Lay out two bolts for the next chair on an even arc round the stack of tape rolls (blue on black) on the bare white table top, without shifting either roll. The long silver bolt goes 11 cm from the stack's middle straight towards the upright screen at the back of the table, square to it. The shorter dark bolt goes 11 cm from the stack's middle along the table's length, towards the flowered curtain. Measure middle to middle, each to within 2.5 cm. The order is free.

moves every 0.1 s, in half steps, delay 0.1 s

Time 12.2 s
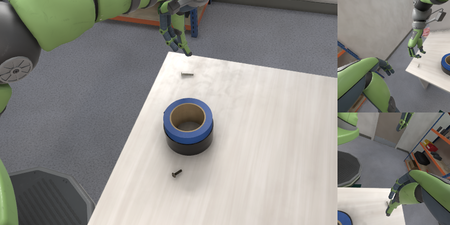C554 R496636400508599491433512573021t515523647i523559644m506559643e439565328 L433604402500600500425500433118t515527641i523390644m506390644e318537401

R506566575
R505554554501502498500
R502542537
R500524520
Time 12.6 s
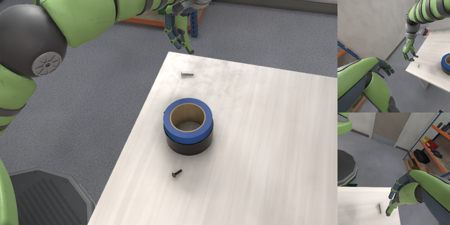C554 R498648412508599490434512574021t515523647i523559644m506559643e443575340 L433604402500600500425500433118t515527641i523390644m506390644e318537401

hold
hold
hold
hold
R494510495
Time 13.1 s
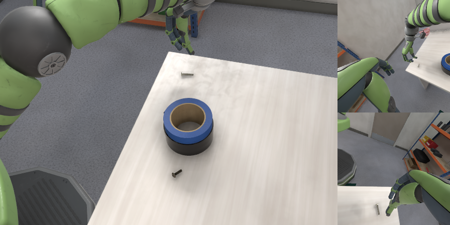C554 R498649414508599491434512574021t515523647i523559644m506559643e444576340 L433604402500600500425500433118t515527641i523390644m506390644e318537401

R490526490
R484546485
R479562482
R477570480
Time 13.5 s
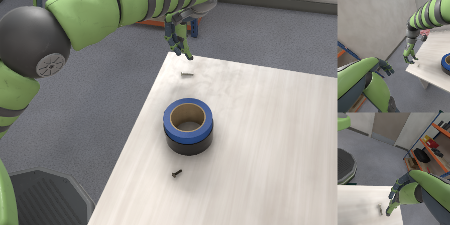C554 R496656412508599491434512574021t515523647i523559644m506559643e444575339 L433604402500600500425500433118t515527641i523390644m506390644e318537401

R480572483
R486562489
R490548493
R492532497
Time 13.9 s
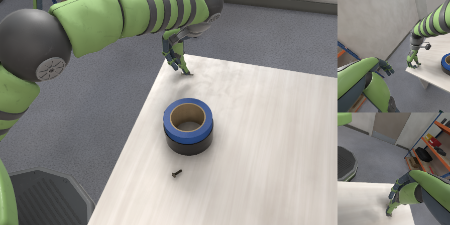C554 R494666409508599491434512574021t515523647i523559644m506559643e444575337 L433604402500600500425500433118t515527641i523390644m506390644e318537401

R496522499
hold
hold
hold
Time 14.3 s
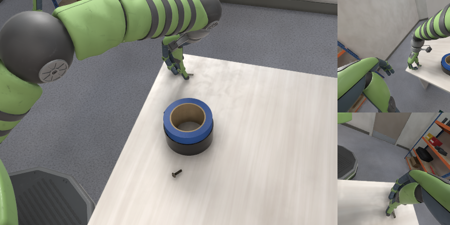C554 R493669409508599491434512574020t515523647i523558643m506559643e445576337 L433604402500600500425500433118t515527641i523390644m506390644e318537401

Rt500505500i500497501m500496500
hold
Rt500505500i500496501m500496501
R501504496t500504499i500496500m500496500
Rt500504499i500496500m500495500
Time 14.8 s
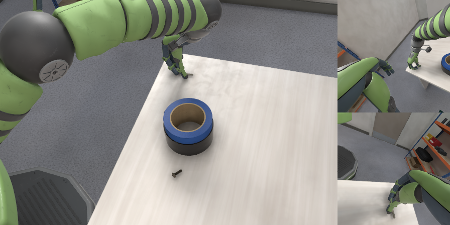C554 R493669410508599491434512574010t515528646i523552643m506553644e445576337 L433604402500600500425500433118t515527641i523390644m506390644e318537401

Rt500505500i500496501m500495500
R500502497t500499500i500496501m500501500
Ri500496500
Rt500502500i500501500m500498499
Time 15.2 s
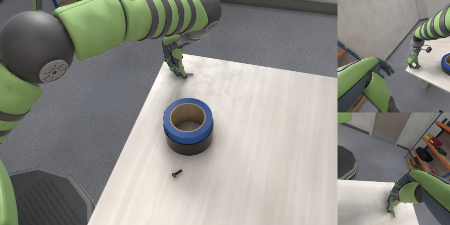C554 R493669410508599491434512574005t515529646i523547644m506553644e445576337 L433604402500600500425500433118t515527641i523390644m506390644e318537401

Rt500505500i500502500
hold
Rt500504500i500501500
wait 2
R500492500
R501480498
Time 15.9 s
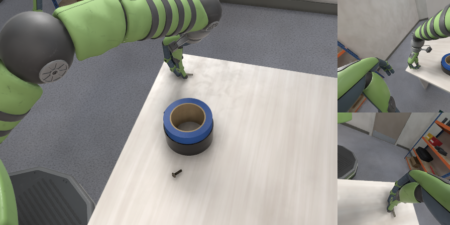C554 R493669409508599491434512574004t515531646i523548643m506551644e445576337 L433604402500600500425500433118t515527641i523390644m506390644e318537401

R506466499
R510454500
R512454501
R513462502
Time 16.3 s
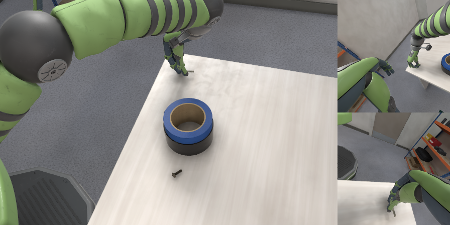C554 R495664409508599491434512574004t515531646i523548643m506552644e445575337 L433604402500600500425500433118t515527641i523390644m506390644e318537401

R509476502
hold
hold
R498496499
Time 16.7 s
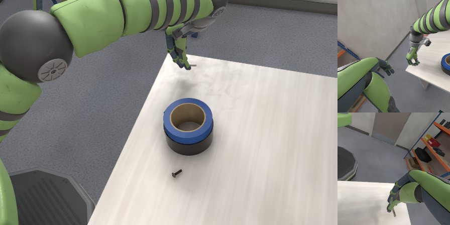C554 R496661410508599491434512574004t515531646i523548643m506552644e445576337 L433604402500600500425500433118t515527641i523390644m506390644e318537401

hold
hold
R509498484501508498500
R523498467501516498500
R540500440500530500500e501486468
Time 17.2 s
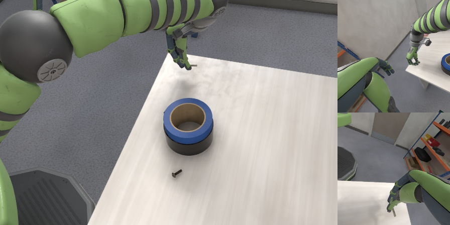C554 R498660408508599491437512577004t515531646i523548643m506552644e445575336 L433604402500600500425500433118t515527641i523390644m506390644e318537401

R553500420500538500500
R564500398500546500500
R571502383500548500500
R569502372500550500500
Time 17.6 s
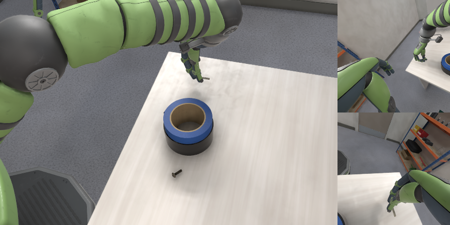C554 R508661393505599489456512589004t515531646i523548643m506552644e446571327 L433604402500600500425500433118t515527641i523390644m506390644e318537401

R565504368500550500500
R555506364500550500500
R548508363498548499500
R535514368498548499500
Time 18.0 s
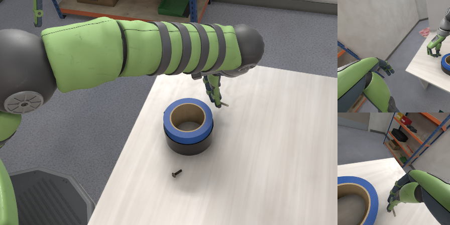C554 R518662371502599488482512598004t515531646i523548643m506552644e446568316 L433604402500600500425500433118t515527641i523390644m506390644e318537401

R522520378498548499500
R510524404500542500500e485478461
R500528430501532498500
R497526460500520500500
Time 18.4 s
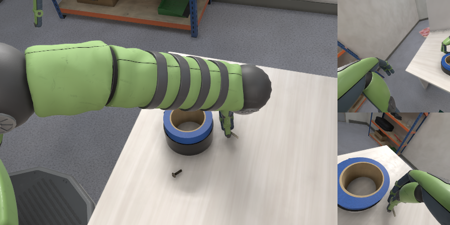C554 R521666355499599488504512599004t515531646i523548643m506552644e444565309 L433604402500600500425500433118t515527641i523390644m506390644e318537401

R497522478t500502500i500499500m500498500
Rt500501500m500499500
R497506498t500499500i500501500m500501500
Rt500499500i500502500m500502500
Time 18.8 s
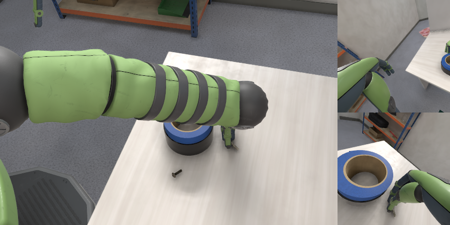C554 R521669352499599488511512599004t515531646i523548643m506552644e444564307 L433604402500600500425500433118t515527641i523390644m506390644e318537401

Rt500498500i500503500m500503500
Rt500497500i500503500m500503500
Rt500493500i500508500m500507500
Rt500489501i501514501m500511501
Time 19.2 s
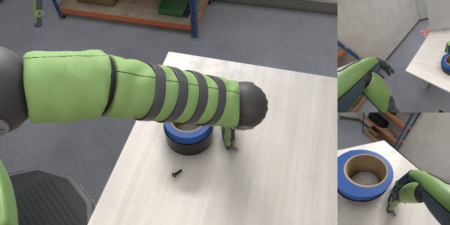C554 R521669351499599488511512599010t515528646i522551642m506555643e444564307 L433604402500600500425500433118t515527641i523390644m506390644e318537401

Rt500488500i500514501m500511501
Rt500491500i500512502m500509502
R496502502t500499500i500509502
Rt500503500i501507502
